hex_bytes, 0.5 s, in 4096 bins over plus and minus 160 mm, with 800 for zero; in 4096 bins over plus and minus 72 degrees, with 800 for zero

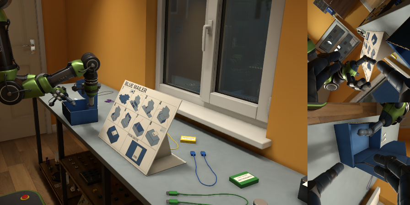R -325 373 1343, -33 64 70, -34 -77 55, 53, tips 0 -36 145, 12 34 146, -12 35 147. L -431 397 1368, 59 11 -80, 60 60 52, 64, tips 0 41 145, 12 -40 147, -12 -40 146. Base. Camera 533, 1 28 96, 100 -2 0

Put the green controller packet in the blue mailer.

8EF757578B1077B5E293A8008008008008008008008008008008008008008008007D9800800800800800800800800800800800800
